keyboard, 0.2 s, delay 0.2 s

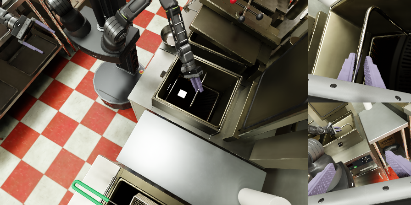R -553 744 595, 83 43 -35, -49 27 -83, 110. L 285 973 425, 42 58 -70, -56 77 30, 22. Camera 1919, 1 94 33, 100 -1 0

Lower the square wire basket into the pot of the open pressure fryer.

L> a14 r32 w20 z40
